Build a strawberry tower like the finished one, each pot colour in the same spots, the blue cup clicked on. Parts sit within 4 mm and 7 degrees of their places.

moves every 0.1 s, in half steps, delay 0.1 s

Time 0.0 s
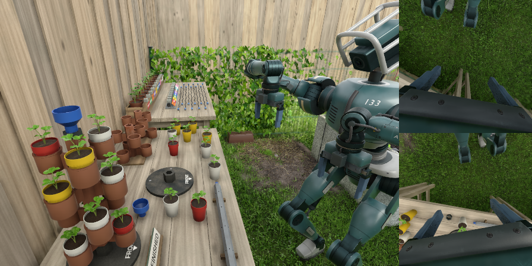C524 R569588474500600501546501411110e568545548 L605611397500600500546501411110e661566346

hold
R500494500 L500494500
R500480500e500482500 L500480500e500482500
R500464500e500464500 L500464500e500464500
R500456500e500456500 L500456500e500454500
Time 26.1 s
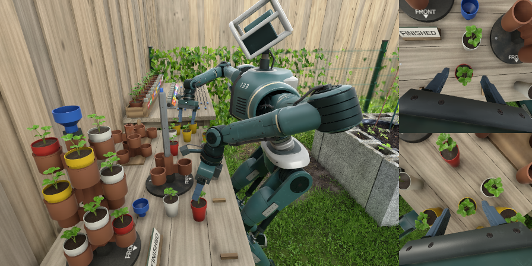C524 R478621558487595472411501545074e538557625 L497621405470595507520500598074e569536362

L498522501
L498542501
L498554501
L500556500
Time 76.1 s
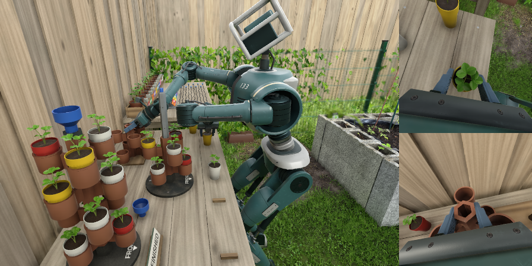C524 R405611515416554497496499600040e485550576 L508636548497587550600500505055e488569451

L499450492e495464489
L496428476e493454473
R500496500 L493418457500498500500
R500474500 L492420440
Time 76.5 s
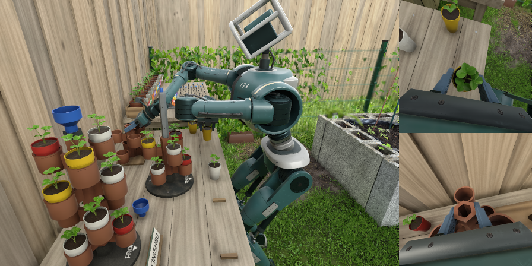C524 R405611515416554497496499600040e485550576 L507623543497587550600500506055e487560445

R501448497500498500500 L492426430
R508426488500488500500 L491434421
R518418475500478500500 L488438416
R528412464500472500500e526444520 L488442414
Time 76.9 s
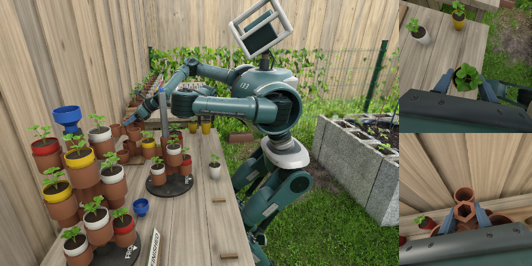C524 R407597513417555490488499599040e488543580 L505608527497587550600500506055e487551427

R538412456500470500500 L487446412
R543412453500470500500 L485446413
R544414451500470500500 L483446414
R546412450500472500500e526452504 L480446413e543482406
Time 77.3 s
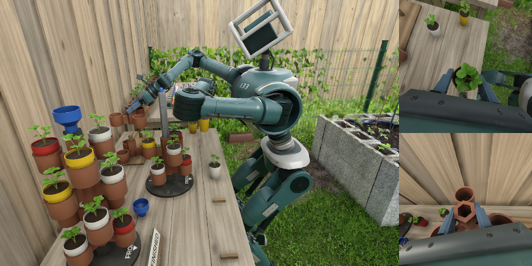C524 R416578503421555472466499594040e494532583 L502596508497587550600500506055e494547406

R548414449500472500500e526452500 L479446413
R548416449501472502500e524458501 L477444414
R549418451500472500500e522466500 L473444416
R551418452500472500500e519470499 L471448417498502501500
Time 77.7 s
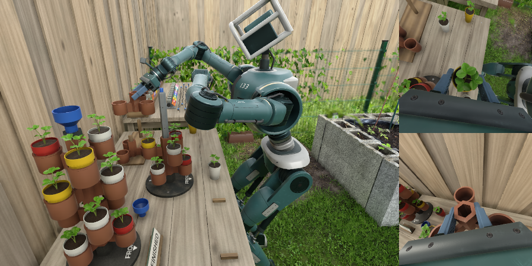C524 R426560492429555456447499585040e499523583 L498584489497587549600500506055e505545387

R552418454500472500500e516476497 L470452415
R554418453500470500500e512480497 L471454410
R556420452500470500500 L470460408
R560422451498470501500 L469466407
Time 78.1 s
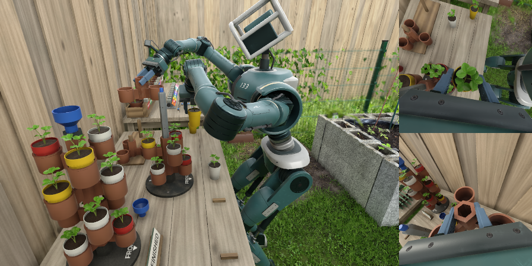C524 R438542482441556442430499571040e502518582 L492574470497587549600500505055e518547375

R563426449500470500500 L470472404
R565438442500472500500 L470476404
R564448432500476500500 L470478402
R561468422500484500500 L468482403
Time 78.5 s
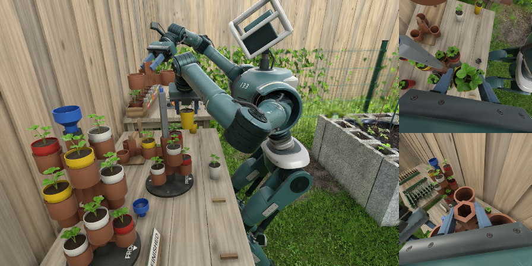C524 R452529469454556431417500555040e501515577 L486568449498587549600500505055e529551367

R556484418500488500500 L464486404
R541502433498488501500 L458490407
R525512457498488501500e494498474 L454494413e515500494
R511510480500492500500 L456498427
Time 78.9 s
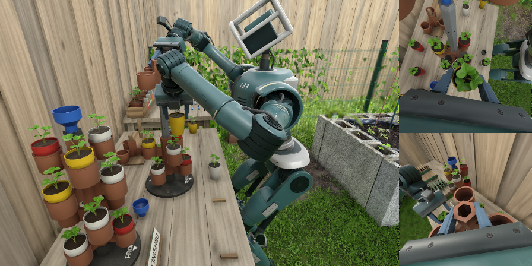C524 R462528455460555427412500547040e500512568 L477566429498587549600499505055e534552364

R506502493500496500500 L465500448
L478502474
L491502493
hold
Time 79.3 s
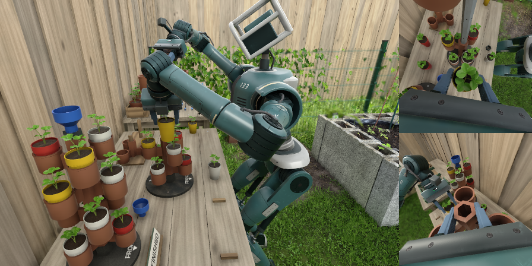C524 R462528454462555426411500546040e499513567 L472566421498587549600499505055e534552364

hold
R498514501
R498528501
R500536500
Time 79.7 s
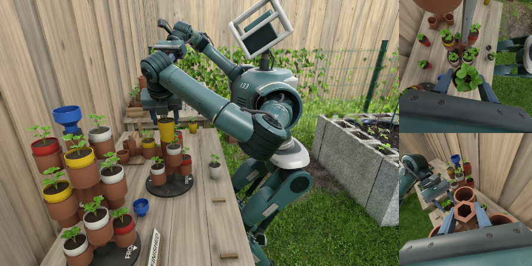C524 R462531454462555426411500546040e499513568 L472566421498587549600499505055e534552364

R500536500
R500544500
R500554500
R500576500
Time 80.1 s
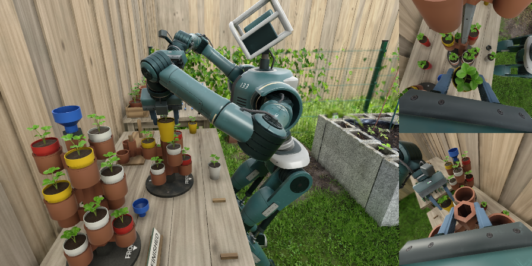C524 R462541454462555426411500546040e498515569 L472566421498587549600499505055e534552364

R501596502e494510500
R501606502e490512498
R501606502e480526493
R500604500e471540493
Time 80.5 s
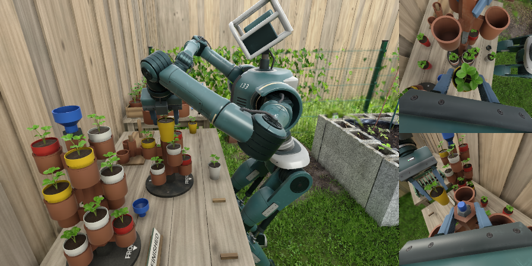C524 R462563454461555426411500546040e495519568 L472566421498587549600499505055e534552364

R500594500e467550494
R500570500e472546496
R500546500e482534499
R500522500e493516499
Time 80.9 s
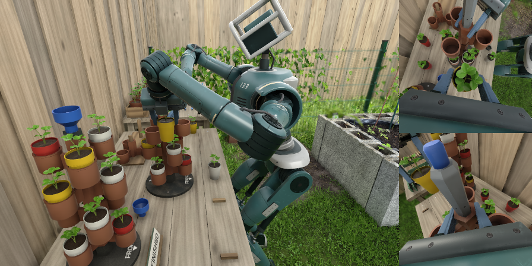C524 R462579454462555426411500546040e489529567 L472566422498587549600499505055e534552364

Re499502498
hold
hold
R500500500500502500518 L490494517
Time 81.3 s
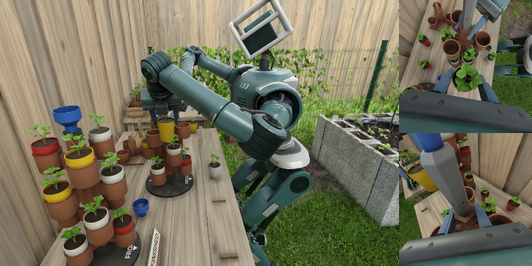C524 R462580454461555426411500546040e489529567 L472566422498587549600499505055e534552364

L477488533
L463480550
L454478561500502500500
L450488567
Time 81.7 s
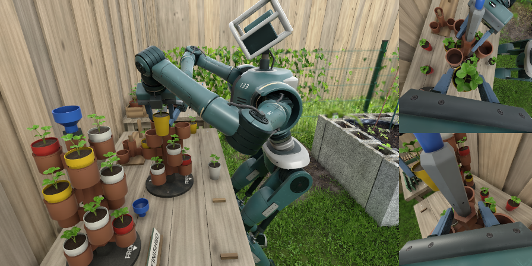C524 R462580454461555426412499547058e489529567 L464562433499587549600499504055e523549370

R502496506 L451504569
R513482525 L462518553
R521466550500500500516 L477524533e484502513
R503458573504508498500 L492516517e495500504
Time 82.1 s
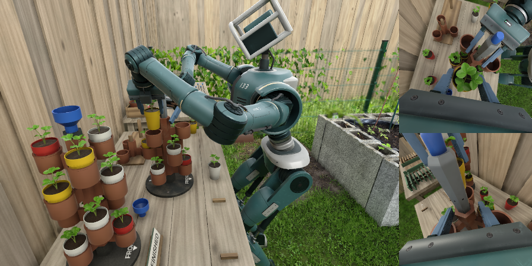C524 R464576460461555426412500547063e492527573 L457566443499587549600499504055e514548377

R473464581507516497500 L498504505e502498499
R441476575508520494500
R416492564508522494500e519488518
R402512539508522494500e496500491
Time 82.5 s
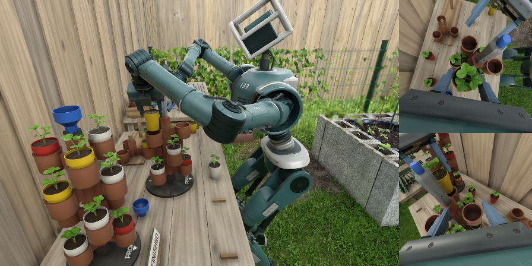C524 R453571476453560435419500558074e499521582 L456566444499587549600499504055e514548377

R397526519507522495500e476512469
R400544501507520495500e463522453
R406556488505518496500e458528442
R415566478503516497500e458536435
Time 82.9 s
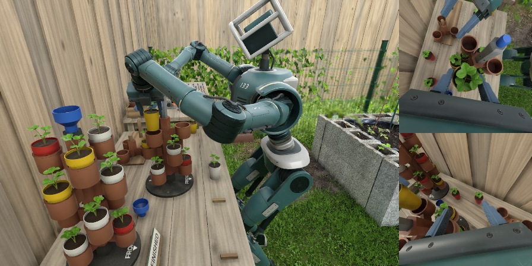C524 R432579477447565446428500570074e492525573 L456566443498587549600499504055e514548377

R418570471504514498500e460542430
R423572467504514498500e463548427 L500500500502500499500
R427574466502514499500e466554425 L500498500
R431578464501512497500e470562424
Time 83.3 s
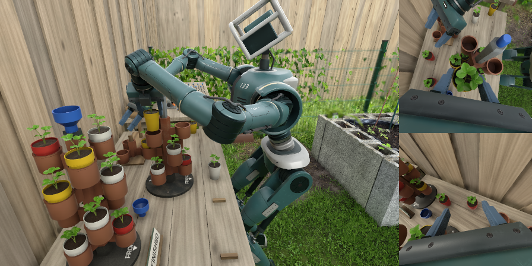C524 R413597469443568454437499577074e484536557 L456566443499587549600499504055e514548377

R434582463501512497500
R438582466502512499500
R443582468504512498500
R456574473503510497500
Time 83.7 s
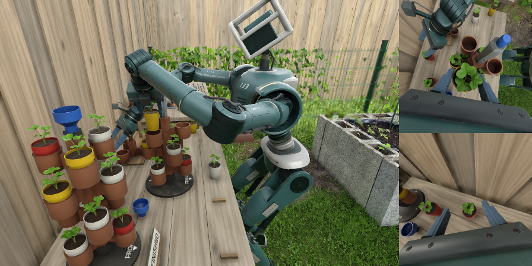C524 R402612463441570459442499582074e481552541 L456566443499587549600499504055e514548377

R473562481503510497500
R487534490
R496512495500502500500
R500500500
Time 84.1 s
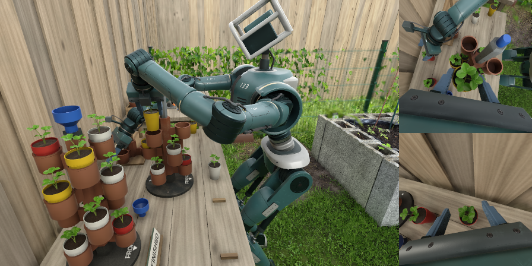C524 R398620460440571463446499584074e481561532 L456566443499587549600499504055e514548377

hold
hold
R499520498 L500518500
R499542498498500501500 L500538500
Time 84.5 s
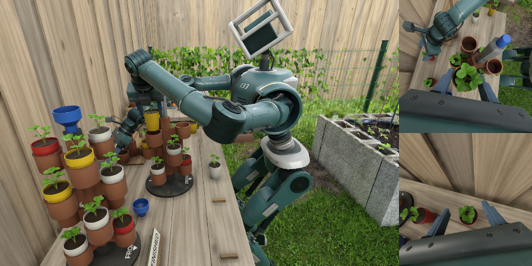C524 R398623460440571463446499584074e481562532 L456569444499587549600499504055e514549377

R499558498 L499550498
R497556499 L497550499
R501548497 L500544500
R500534500 L500534500
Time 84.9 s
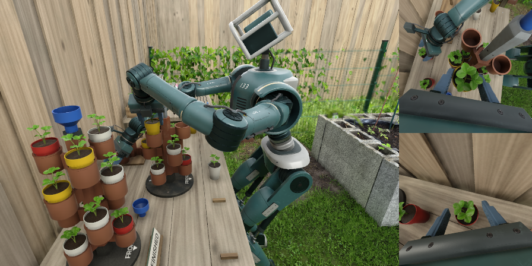C524 R398633460440571462446499584074e483570529 L456578443499587549600499504055e516554375

R501518502 L500520500
hold
hold
R500500500500500500479
hold
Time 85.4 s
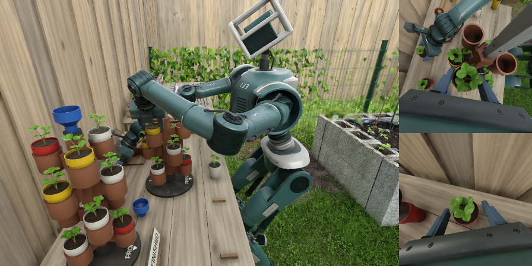C524 R398636460440571462446499584074e483571529 L456581443499587549600499504055e516555375

hold
hold
hold
hold
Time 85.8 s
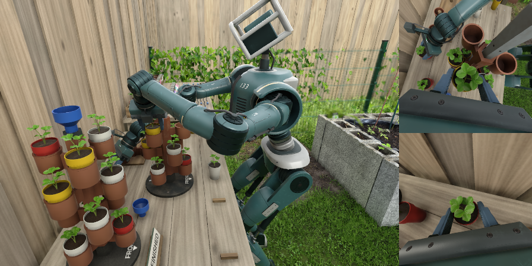C524 R398636460440571462446499584055e483572529 L456581443499587549600499504055e516555375

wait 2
R504476498500494500500 L500500500500500500517
R507452497500488500500
R517424499500484500500
R532410498499480498500 L501494497
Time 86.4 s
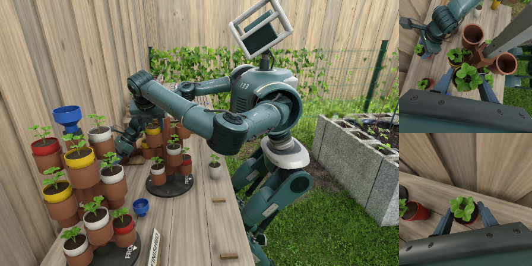C524 R400627460443571458440499580055e481565534 L456581443499587549600499504055e516555375

R540400498500478500500 L502472484
R543400499500480500500 L501452471498504501500
R543400499500482500500 L499462472492516501500
R542400502499482498500e507442543 L497484477487526501500
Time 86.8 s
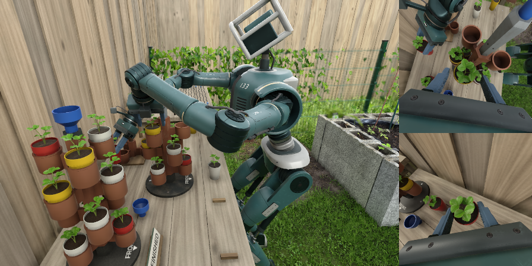C524 R409606460450571450429499570055e480551546 L456573439501588547600499499072e516552375

R542402506499480498500e509448542 L490500476485532500500
R541402511500480500500 L482506468484534503500
R543404514500480500500 L474512463484534504500
R545404518502478499500 L468518459484534504500
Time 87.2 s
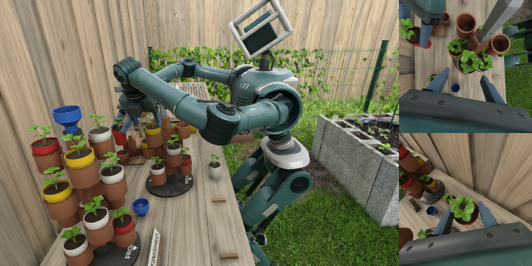C524 R419582462459571443418500558055e483541555 L452575431511593534596499472072e510550380

R549408523502474499500 L462522455484534504500
R555416527500472500500 L459524454485532506500
R571432529499472498500 L459526459486532508500e479490526
R586450524499472498500 L456528462486534508500e480480530
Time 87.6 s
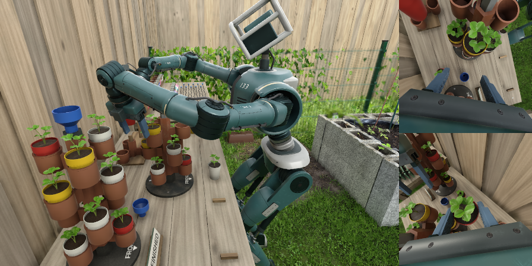C524 R433565468472571436408500540055e486535566 L443580422514597522586499449072e505549386

R599472519500474500500 L456528469487536510500e478486531
R601494512500476500500 L457530475489534509500e479494533
R585510505501478497500 L458534483489534509500e479502533
R557516502501482497500 L460532489489534511500
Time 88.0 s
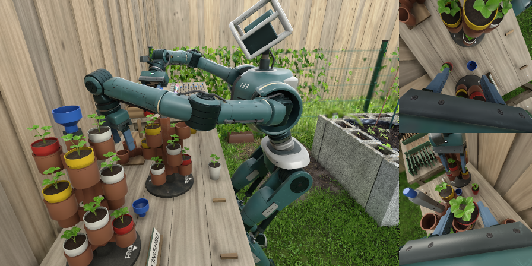C524 R450564471482572432403500525055e489535576 L435586417513598512572499431072e500547394

R530514500500488500500 L461540495490534513500
L461544501490534513500
L462552507491534515500
R500500500 L463558511491532515500
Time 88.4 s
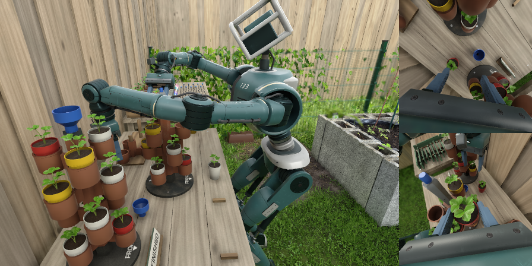C524 R454566471486571432402500520055e489536578 L427595417506600502552499415072e497550398

L464564513492532517500
L464568517493532518500
L468568516494532518500
L470566517495530519500
